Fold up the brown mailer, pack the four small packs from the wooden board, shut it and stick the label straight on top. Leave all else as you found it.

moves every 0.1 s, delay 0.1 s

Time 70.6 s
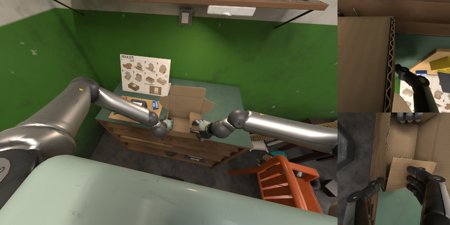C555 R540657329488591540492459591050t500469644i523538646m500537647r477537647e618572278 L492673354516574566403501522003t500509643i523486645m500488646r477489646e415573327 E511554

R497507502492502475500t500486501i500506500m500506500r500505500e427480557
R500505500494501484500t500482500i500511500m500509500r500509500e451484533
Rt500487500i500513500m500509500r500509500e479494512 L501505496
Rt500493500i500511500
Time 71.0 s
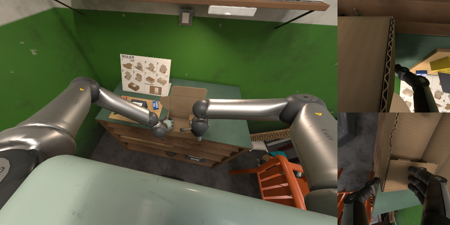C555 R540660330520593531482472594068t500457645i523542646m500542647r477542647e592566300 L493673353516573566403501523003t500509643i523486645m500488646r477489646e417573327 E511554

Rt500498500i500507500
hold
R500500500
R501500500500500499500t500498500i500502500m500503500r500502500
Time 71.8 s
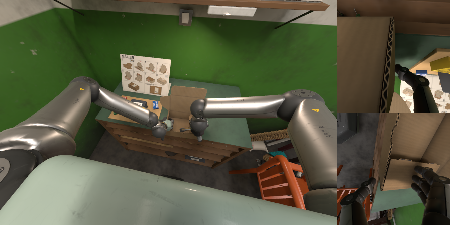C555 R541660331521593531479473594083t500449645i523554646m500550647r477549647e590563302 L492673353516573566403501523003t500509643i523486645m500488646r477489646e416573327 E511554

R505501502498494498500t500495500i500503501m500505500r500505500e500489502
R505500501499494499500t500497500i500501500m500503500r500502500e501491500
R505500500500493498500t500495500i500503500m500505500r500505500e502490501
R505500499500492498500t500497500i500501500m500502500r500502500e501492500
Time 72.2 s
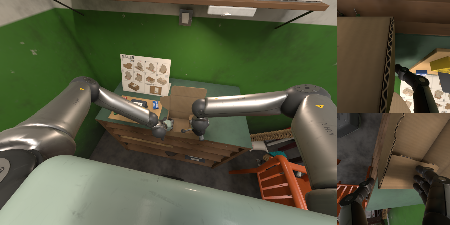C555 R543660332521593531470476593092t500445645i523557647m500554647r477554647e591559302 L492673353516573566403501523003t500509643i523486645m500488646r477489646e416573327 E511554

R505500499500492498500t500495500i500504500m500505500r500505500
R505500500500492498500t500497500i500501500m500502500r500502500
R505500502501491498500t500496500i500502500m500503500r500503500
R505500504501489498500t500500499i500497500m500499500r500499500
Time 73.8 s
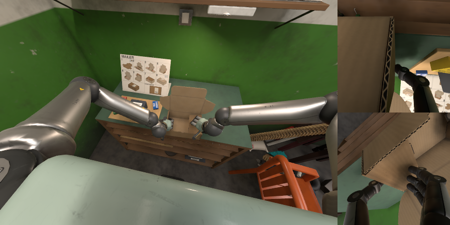C555 R547661341500584554422466553047t500472644i523539647m500536647r477536647e609555291 L492673353516573566403501523003t500509643i523486645m500488646r477489646e416572327 E511554

R498499514513475501500t500503499i500494499m500497499r500497499e526511473
R497499512511479501500t500495501i500501500m500504500r500504500e521515476
R496500508507487500500t500487502i500508501m500512501r500512501e509514487
R496502505504494499500t500494502i500502501m500504501r500504501e503512494
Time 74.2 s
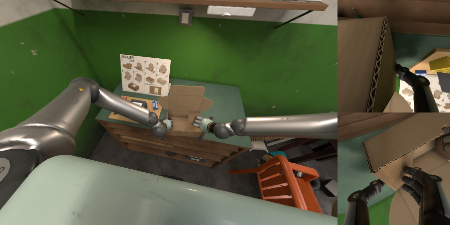C555 R546661345480575562410461518039t500472643i523530646m500528645r477528645e619557281 L491673354515573566402501522003t500509643i523486646m500488646r477490645e415573327 E511554

R497503502503497499500t500493501i500503501m500504501r500504501e500511497
R498504501502498497500t500498500i500499500m500500501r500499500e499510499
R499504500501499495500t500499500e497508502
R500504500501500493500i500499500m500497500r500497500e495510503
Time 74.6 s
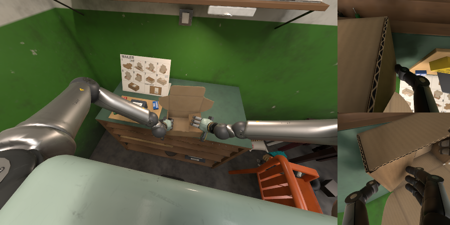C555 R545662347478573564408463510054t500463645i523535647m500534647r477534647e620562279 L492673354516573566402501522003t500509643i523486646m500488646r477490645e416573327 E511554

R501505500502501490500t500506499i500497500m500497499e494514503
R501506500502501488500e492513506
R501508499501501486500e485509514
R501510499500502482500t500505500i500495500m500498500r500497500
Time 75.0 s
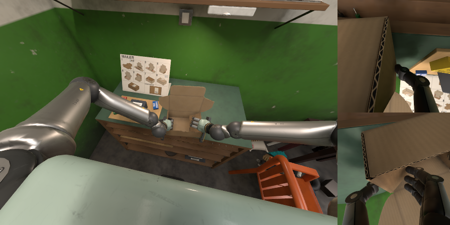C555 R546664347488574566403476510048t500466644i523535647m500532646r477532647e618566280 L492673354516573566403501522003t500509643i523486646m500488646r477490645e416573327 E511554

R502511500500503478500t500504500m500497500
R501510500501503477500t500504500i500496500m500497500r500497500
R501508500501502481500t500504500i500495500m500497500r500497500
R502506500501502487500m500497500r500497500
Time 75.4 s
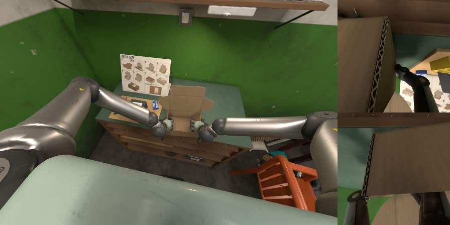C555 R547668347513573567401506513041t500471644i523531647m500529646r477529647e607573288 L492673353516573566403501522003t500509643i523486646m500488646r477490645e416573327 E511554

Rt500503500i500495500m500497500r500497500
R502502499t500503500m500497500r500497500
R503502499t500503500i500495500m500497500r500497500
Rt500503499i500495499m500497500r500497499 Li500514494m500513495r500510496
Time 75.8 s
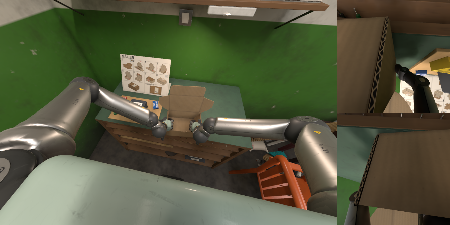C555 R547669347521571567402516514034t500474644i523528647m500526646r477525646e603580289 L492673353516573566403501522003t500509643i523486646m500488646r477490645e416573327 E511554

R502501499501500500500t500503499i500495499m500497500
R502501499501500501500t500503499i500494499r500497499
R503501499501500502500t500503499m500498500r500498500
R503500499501499504500t500504499i500494499m500498499r500498500
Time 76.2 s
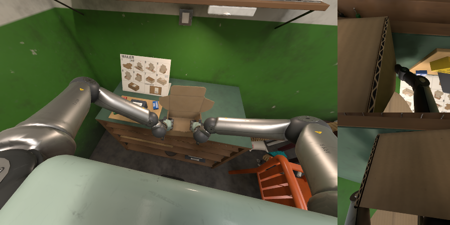C555 R548669347521572567402515515028t500476644i523527646m500522646r477522646e603579289 L492673353516573566403501522003t500509643i523486646m500488646r477490646e416573327 E511554

R503499499502499507500t500505499i500494499m500497499r500498500
R503498499503500509500t500505499i500493499r500497500
R503498499502500510500t500505499i500493499m500497500
R503498499502499510500t500506499i500492499m500497500r500497500
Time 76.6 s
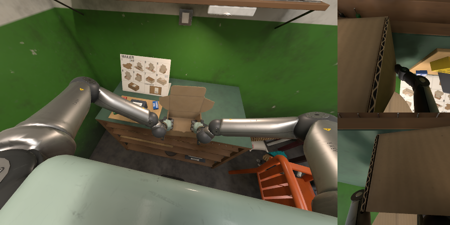C555 R549670347515572568401506515023t500480643i523524646m500520645r477520646e606573289 L492673353516573566403501522003t500509643i523486645m500488646r477490646e416573327 E511554

R503498499502499509500t500507498i500492498m500496499r500496499
R504498499501500507500t500507498i500491498m500494499r500496499e511493493
R504497499501500506500t500507498m500493498r500496499e511497491
R504497500501500504500t500508498i500490497m500492498r500495499e509499492
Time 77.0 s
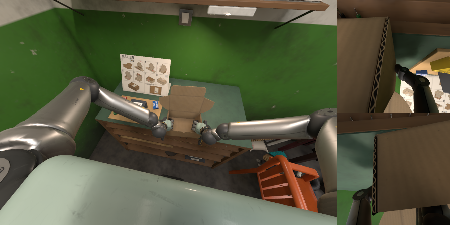C555 R550669347506572569401494515019t500483643i523522647m500519646r477517645e610568287 L492673353517573566403502523003t500509643i523486645m500488646r477490646e416572327 E511554

Rt500508498m500491498r500494499
R502498501501500501500t500509497i500490497
Rt500510497i500489497m500490497r500493498
Rt500511496m500489496r500492497
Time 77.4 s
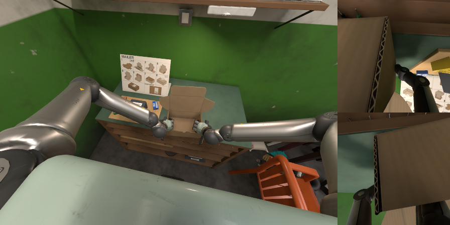C555 R550669347503572570402490514017t500484643i523521646m500518646r477516646e612568285 L493673353517573566403502523003t500508643i523485646m500488646r477490646e416572327 E511554

Rt500512496i500489497
R501497501t500513495i500488497m500488496r500491497e503503496
R501496501t500507497i500493498m500493498r500495498e505504494
R501496500t500501500i500499500m500499500r500499500e503501497
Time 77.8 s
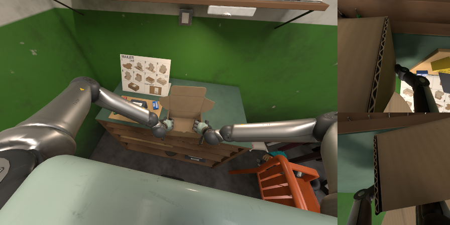C555 R550669347503572570402490514016t500484643i523520647m500518646r477516646e613569284 L493673353517573566403502523003t500508643i523485646m500488646r477490646e416573327 E511554

R501497501500500498500t500499500i500501500m500501500r500501500
R500498504499499493500
R498500506499497488500t500501500
R495503508498496483500t500500499
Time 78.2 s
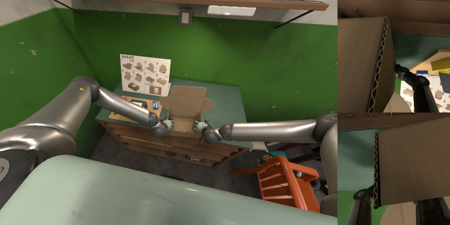C555 R550669347506572569401495513019t500482643i523522647m500519646r477517646e612570285 L493673353517573566403502523003t500508643i523485646m500487646r477490646e416572327 E511554

R495504508498496483500t500502499i500498499m500499500r500499500
R497502505499498490500i500496499
R499502502500499496500t500498501i500498500m500498500r500499501
Rt500501500i500497499m500499500
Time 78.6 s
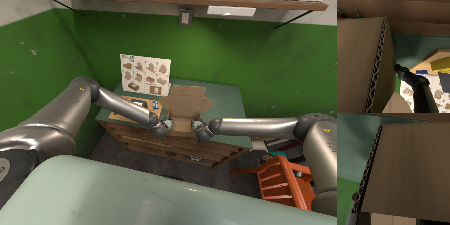C555 R549669350517571568402516508021t500480644i523524647m500519646r477516646e606575289 L493673353516573566403502522003t500508643i523485646m500487646r477490646e416573327 E511554

R500502501500500500500t500513496i500491498m500494498r500495498
R501502500t500524489i500486496m500488496r500489495
R501501500500500501500t500527487i500484495m500487495r500488495
Rt500526487i500483495m500487495r500491497
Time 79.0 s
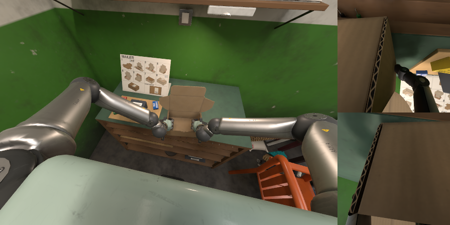C555 R549669350517571568402516508018t500480644i523523646m500516646r477511644e605576289 L493673353516573566403502522003t500508643i523485646m500487646r477490646e416573327 E511554

R500501500500500503500i500483495m500487495r500494498
R500500499501500507500
R500499499501500510500i500487496r500494498
R500499499501499511500t500523489m500489496r500492497e509486497
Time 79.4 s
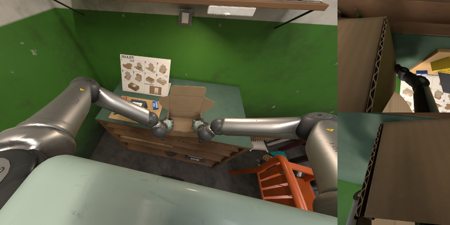C555 R550669350514571569401510509012t500484643i523517645m500513645r477509643e607573288 L492673353516573566403501522003t500508643i523485646m500488646r477490646e416573327 E511554

R500498499501499510500i500493498r500490496
R501498499500500509500m500490497r500488496
R500498499500500508500t500520490i500497500m500490497r500486495e510500490
R501497500501500507500i500494498m500491497e512503487
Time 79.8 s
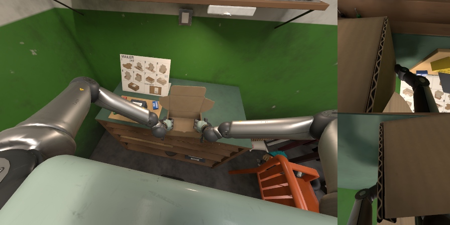C555 R551669350504572569400497508004t500488642i523510643m500510644r477510644e611568286 L492673353516573566403502522003t500508643i523485646m500488646r477490646e416573327 E511554

R501497500501500506500t500520490i500493497r500484493
R501498500
Ri500494498m500490496r500482492
Lt500477487i500516493m500514494r500511495
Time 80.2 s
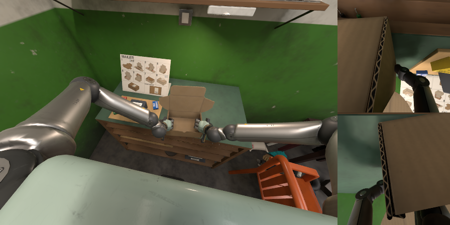C555 R551669350498571570401490507004t500489642i523509643m500510645r477511645e615569282 L492673353517573566403502523003t500508643i523485646m500487646r477490646e416573327 E511554

hold
R501500500500501499500t500516493i500497498m500493497r500488495
R500502500500501496500t500511496i500499500m500495499r500490497
R500504500499501495500t500507497i500501500m500497499r500492497
R499506500499501494500t500505498m500498499r500493498
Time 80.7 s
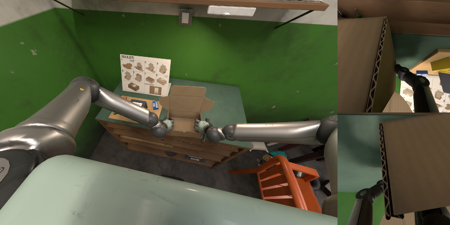C555 R551669350500571570401493507004t500488642i523510644m500510645r477511645e614569283 L492673353516573566403502523003t500508643i523485645m500488646r477490646e416573327 E511554

R500510500499501495500t500504499i500501500m500498499r500492497
R500512499499501497500t500503500m500499500r500491497
R500512499t500502500
Rt500502500i500502501m500500501r500493498
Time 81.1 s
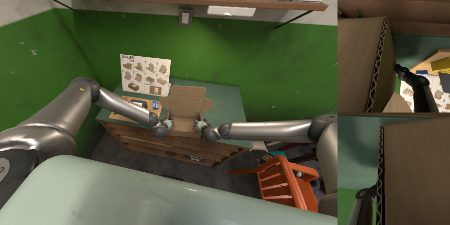C555 R551671351506571570400500508006t500487643i523511644m500511645r477510645e611572285 L493673354516573566403502522003t500508643i523485645m500488646r477490646e416573327 E511554

R501507498
Ri500501501r500493498
R501507499m500497499
hold
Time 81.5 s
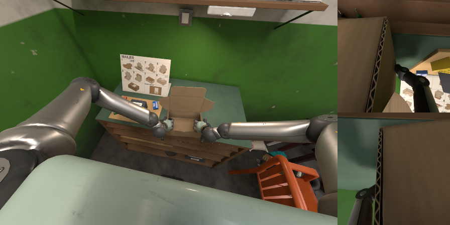C555 R551672351505572569400500508007t500486644i523513645m500511646r477510645e611572285 L493673354516573566403502522003t500508643i523485645m500488646r477490646e416573327 E511554

hold
R500505492501504499500t500505499i500499500r500492498 L499504496500505501500t500480489i500514494m500513494r500510496
R499504485501507499500t500508497i500497499m500496498r500491496 L498504496500508501500t500483492i500512496m500511496r500508497e500488504
R498503481501509500500r500490496 L498503496500510501500t500486493i500510496m500510496r500506497e498487503
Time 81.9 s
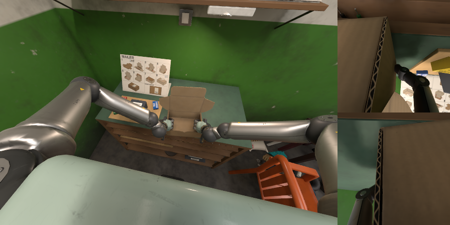C555 R551672350507573568400500510006t500486644i523512645m500511646r477510645e611573285 L493673354518573566403502524003t500508643i523485646m500487646r477490646e416572328 E511554

R497502481501509500500t500508497i500497499m500495498r500489496 L498502496500510501500t500488495i500509497m500509497r500505498e498489502
R498502487501506499500 L498502497t500489495i500510496m500508497
Rt500508497 L498502497t500490496r500504498
Rr500488495 L498502497500502501500i500509496m500508497
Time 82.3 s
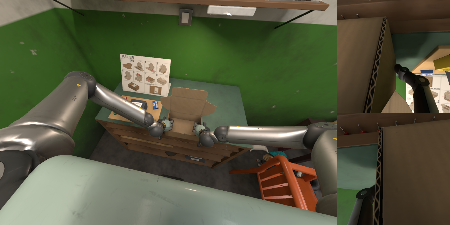C555 R550672343513573568402500520006t500487644i523510645m500510646r477510645e612578282 L493672353524573564406501534004t500509643i523485646m500487647r477489646e415567328 E511554

Lt500491497m500507497r500504499
Li500509497r500503499 B501500500
B507499500
R500502498 Lt500492497 B519497500
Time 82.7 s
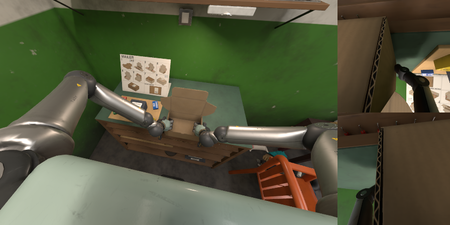C555 R550672343513572568402500520006t500487644i523510645m500510646r477510645e611578282 L492672353524573563406501535004t500509643i523484646m500487647r477489646e414567328 E511554

B531495501
B540493501
B543492500
B539493500
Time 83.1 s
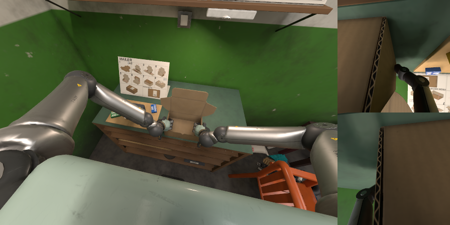C555 R550672344514572568402500520006t500487644i523510645m500510646r477510645e612579283 L493673354524573563406501535004t500509644i523484646m500487646r477489646e415567329 E511554

B532494500
B520497500
hold
hold
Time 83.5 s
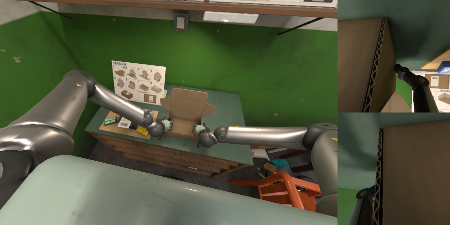C555 R550672342513573567402500520005t500487644i523510645m500510646r477509645e611578281 L492672352524574563406501535004t500509644i523484646m500487646r477489646e414567327 E511554

R499498498500500500500i500499500m500497499r500488495 L499498498500500500500 B500500500
L500499500500500500500 B500500500
L501501502
hold
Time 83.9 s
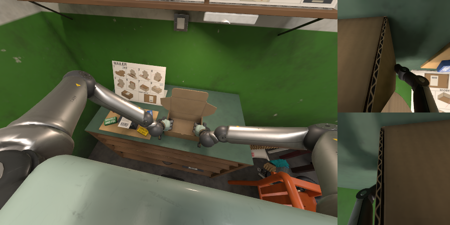C555 R550671343513573567402500519006t500487644i523510645m500510646r477509645e612578282 L493672353524573563406502534005t500509644i523484646m500487646r477489646e414567328 E511554

hold
hold
L500499499500500500500
hold
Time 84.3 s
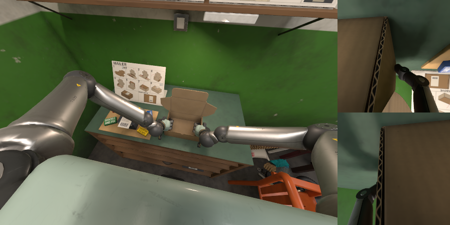C555 R550671342513573567402500520006t500487644i523510645m500510646r477509645e612578281 L492672353524573563406501534005t500509644i523484646m500487646r477489646e414567328 E511554

hold
hold
hold
L499499498t500493497i500508497m500506498r500503499
R500499500t500508497r500490495 Lt500494497i500507497r500502499e496504498
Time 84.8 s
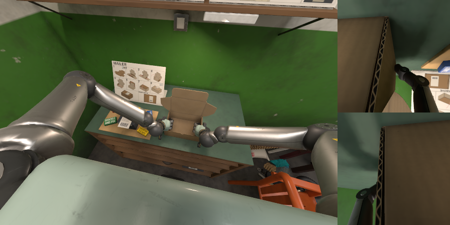C555 R550671342513573567402500520006t500487644i523510645m500510646r477509645e612578281 L493672353524573563406502534005t500509644i523484646m500487646r477489646e414567328 E511554

Rt500504499i500499500m500499500r500495498 L499499498t500497499i500503499m500503499r500501500e493505497
Rt500499500i500501500m500501500r500500501 L499499498t500499500i500499500m500500499r500500499e494505497
R500498499r500501500 Lt500501500m500499500r500499500e496504498
Rt500499500i500501500m500501500
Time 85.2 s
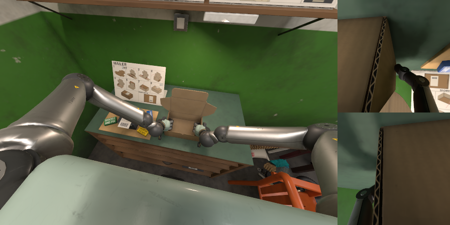C555 R550671343513573567402500520008t500486645i523511645m500511646r477511646e612578281 L492672353524573563406502534007t500510644i523483646m500485647r477488646e412569327 E511554

Ri500502500m500501500r500500499 Lt500501500i500500499m500499500r500499500
R500500499t500499500i500501500m500501500 Lt500502500i500499500m500498500r500498500
Lt500502500
Rt500500499i500499500 Lt500501500m500500499r500500499
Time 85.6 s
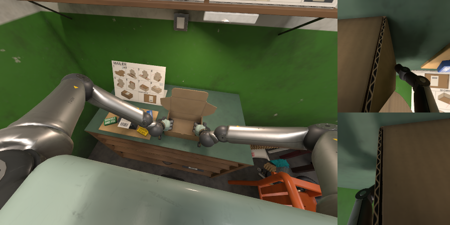C555 R550671343513573567402500520010t500484645i523512645m500512646r477512645e612578281 L492672353524573563406501534010t500511644i523481646m500484647r477486646e411569326 E511554

R500499499t500497500i500503500m500503500r500503500 L500498499t500503500i500497500m500497500r500497500
R500498499t500499500i500501500m500502500 L500497499t500503500i500498499m500501500r500499500e495504497
R500492498t500496500i500504500m500505500r500505500 L500492499501497500500t500507500i500496499m500497500r500496500e493509495
R500486497501500500500t500499500i500502501m500502500r500502501 L501486499501493500500t500504500i500499500m500499500r500499500e495513494
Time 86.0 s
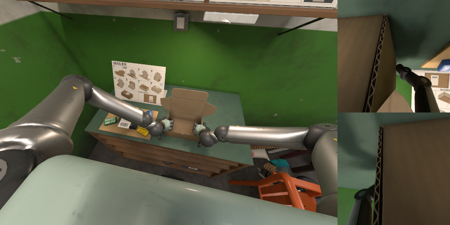C555 R550670343513573567402500520013t500483644i523513645m500514646r477514645e612578281 L492671353524573564406501534014t500514644i523479646m500483647r477485646e410570326 E511554

R500481495499500500500t500495500i500506501m500505500r500505501 L502479498500492501500t500507501i500496501m500496500r500496501
R499476495497500500500t500493500i500509501m500508500r500508501 L501475496498493501500t500508501i500494501m500493500r500493501
R500475494495499500500t500498501i500503501m500502501r500502501 L499473496496493502500t500504500i500498500m500498500r500497500
R500473494493499501500t500497500i500503500m500503500r500503500e498508498 L497473495494496502500t500505500i500497500m500497500r500496500e507519495
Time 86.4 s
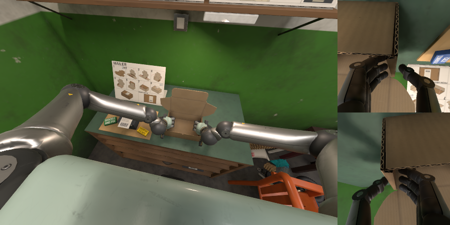C555 R550662341513575565402500519025t500478645i523521646m500520646r477520646e615580277 L493662352516575564403501523026t500522645i523474647m500478646r477479647e407577322 E511554

R500472494491499502500t500495500i500505500m500505500r500505500e493495511 L494473495491499503500t500506500i500494500m500495500r500494500e511496506
R500471494489499502500t500493500i500507500m500507500r500508500e492481520 L494473495490500503500t500507500e512478513
R502472494489498501500t500499500i500501500m500501500r500502500e496470520 L488475495489501504500t500502500i500499500m500499500r500498500e502467513
R508473496490494501500t500497500i500502500m500502500r500502500e508462508 L470482497488507504500t500504500i500498500m500497500r500497500e472460500
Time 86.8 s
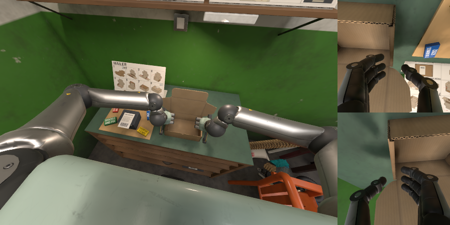C555 R550650338509583555401499517035t500473645i523526647m500525647r477526647e614578279 L490651349513583554402501522036t500527645i523469647m500473647r477474647e409578323 E511554

R513474499492490501500i500502500m500502500r500502500e519460495 L453489499488513504500i500498500r500497500e443467482
R516477501493487501500t500494500i500506500m500506500r500506500e523470484 L442495500489517503500t500506500i500495500m500495500r500495500e432477466
R517479503495486501500t500498500i500502500m500502500r500502500e522481478 L438498502491518503500t500502500i500499500m500498500r500498500
R519481504496486502500t500496500i500504500m500504500r500503500 L438500504491518504500t500505500i500496500m500496500r500496500
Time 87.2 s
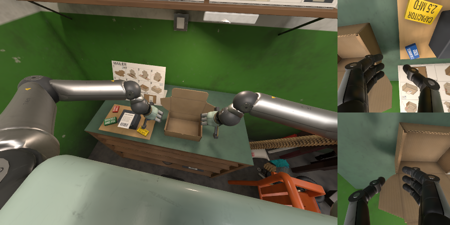C555 R556640338500589545400499502041t500470645i523529647m500528647r477529647e621563277 L469647349517592537409500541043t500531645i523467647m500470647r477470647e389564316 E511554

R520482504496486502500t500498500i500502500m500502500 L440501505492518505500t500502500i500498500m500498500r500498500
R521482504495485502500t500495500i500505500m500505500r500505500 L440501505492518505500t500505500i500495500m500495500r500495500
R520481504496485502500t500498500i500501500m500502500r500502500 L440501505492518505500t500502500i500499500m500498500r500498500
R519481504496486502500t500495500i500504500m500504500r500504500 L438501505492519505500t500505500i500496500m500495500r500495500
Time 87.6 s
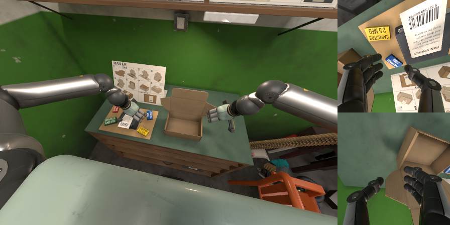C555 R564632340488592538402496480047t500467645i523532647m500532647r477532647e628558267 L442647351518596520423501564050t500535645i523464647m500467647r477467647e370558300 E511554

R518482504496486501500t500498500i500502500m500502500r500501500 L439500504493519506500t500502500i500499500m500498500r500498500
R519482504496486501500t500495500i500505500m500505500r500505500 L440500504494518507500t500505500i500496500m500495500r500495500
R520482504496486502500t500498500i500502500m500502500r500502500 L440501504495518508500t500502500i500499500m500498500r500498500
R520481504496485502500t500495500i500504500m500504500r500505500 L440501504495518508500t500505500i500496500m500496500r500495500e499494499
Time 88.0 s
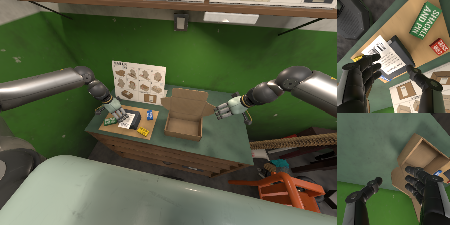C555 R573624342479594528409492460054t500464645i523535647m500535647r477535647e632553263 L415648353513599506444502583058t500538645i523461647m500463647r477463647e365555292 E511554

R518483503496486501500t500498500i500501500m500501500r500502500e498483506 L443500503495517508500t500502500i500499500m500499500r500498500e501494502
R516484503496488501500t500495500i500505500m500504500r500504500e497479507 L449500503496515507500t500505500i500495500m500496500r500496500
R513487502497491501500m500504500r500504500e497483506 L460500502497512506500i500497500m500496500r500496500
R507492500498495500500r500503500 L478499500498507504500t500504500i500498500r500497500
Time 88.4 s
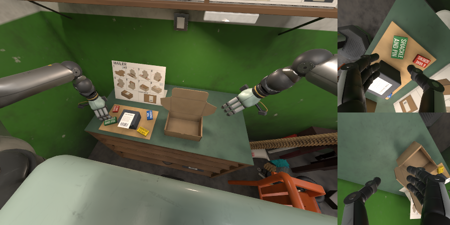C555 R580616343472594518419487443061t500460645i523539647m500538647r477539647e631546263 L391648355504600498465504594064t500542645i523458647m500460647r477459647e364553291 E511554

L494499499
R501500498500500500500
R501500499
hold
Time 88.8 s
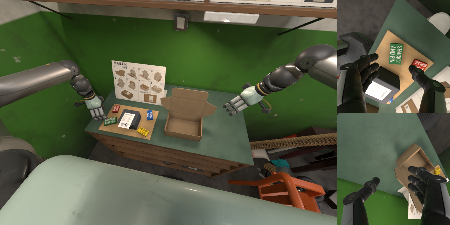C555 R581615343471594516421486441065t500458645i523541647m500541647r477541647e631544264 L387648355501600496469504595069t500544645i523457647m500458647r477458647e364553292 E511554

hold
R501500498
L501499498
R501500498
hold
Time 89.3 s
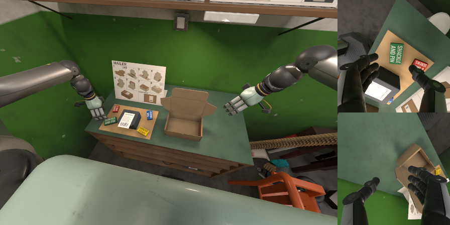C555 R581616343471594516421486441065t500458645i523541647m500541647r477541647e631544264 L388648355501600496469504595069t500544645i523457647m500457647r477458647e364553292 E511554

hold
L501502499
L501516500
L501532501500501500500
L500542501
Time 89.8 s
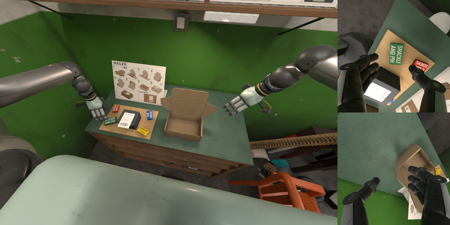C555 R581616343471594516421486441065t500458645i523541647m500541647r477541647e631544264 L388652355501600496469504595069t500544645i523457647m500457647r477458647e365554293 E511554

L500544500t500498500i500502500m500502500r500502500
L500535499t500494500i500505500m500505500r500505500
L501522499t500491500i500509500m500509500r500508500
R501499498 L501510499t500489500i500511500m500511500r500510500
